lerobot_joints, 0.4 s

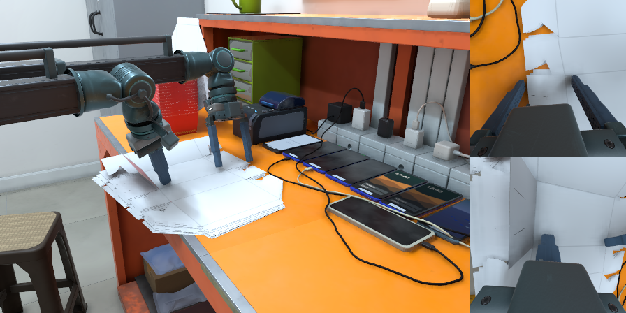R joints -56 224 237 13 -71 -90, 532 640 19, 0 39 -92, 59 74 32, 0. L joints 52 231 237 23 -94 -89, 645 786 20, 26 -30 -92, -62 -78 8, 79. Torso joints 511. Camera 909 -61 366, -28 89 -36, 96 29 -1
{"right_j1.pos": -56.1, "right_j2.pos": 224.5, "right_j3.pos": 237.0, "right_j4.pos": 13.5, "right_j5.pos": -70.9, "right_j6.pos": -90.1, "right_grip.pos": 0, "left_j1.pos": 52.3, "left_j2.pos": 231.2, "left_j3.pos": 236.7, "left_j4.pos": 23.2, "left_j5.pos": -94.4, "left_j6.pos": -88.6, "left_grip.pos": 99, "t1.pos": 510.8}

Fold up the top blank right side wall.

{"right_j1.pos": -56.1, "right_j2.pos": 224.7, "right_j3.pos": 237.3, "right_j4.pos": 13.5, "right_j5.pos": -71.0, "right_j6.pos": -90.1, "right_grip.pos": 0, "left_j1.pos": 51.9, "left_j2.pos": 231.7, "left_j3.pos": 237.2, "left_j4.pos": 21.8, "left_j5.pos": -94.4, "left_j6.pos": -88.5, "left_grip.pos": 99, "t1.pos": 510.7}
